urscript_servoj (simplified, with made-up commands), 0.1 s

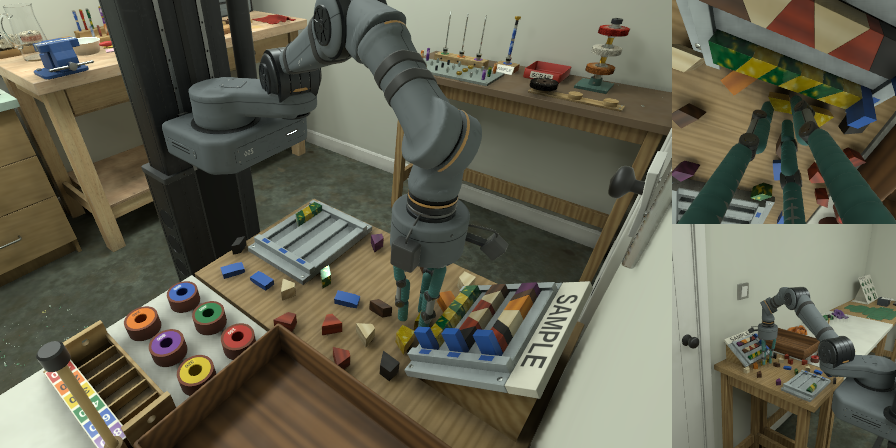R joints -31 53 54 67 -19 68 76, 635 -103 24, 2 -1 -100, 89 -46 2, 27. Torso joints 732. Base. Camera 829 -522 531, -52 61 -59, 76 64 -1
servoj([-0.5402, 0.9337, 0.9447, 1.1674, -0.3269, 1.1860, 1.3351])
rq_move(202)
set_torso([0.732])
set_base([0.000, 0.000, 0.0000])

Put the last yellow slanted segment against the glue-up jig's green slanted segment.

servoj([-0.5303, 0.9243, 0.9207, 1.1681, -0.3359, 1.2141, 1.3254])
rq_move(211)
